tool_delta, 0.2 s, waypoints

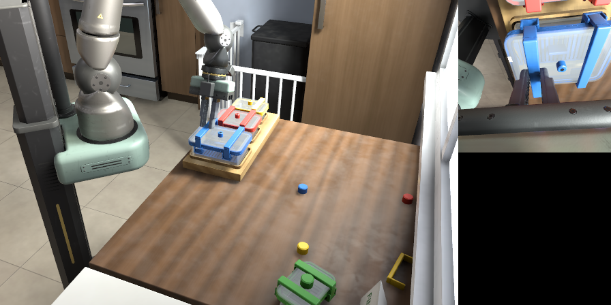R -55 572 1021, -14 94 -32, 92 1 -38, 15. Base. Camera 686, 0 55 84, 100 -1 0

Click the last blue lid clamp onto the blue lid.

R505500516500500500485 B500500500
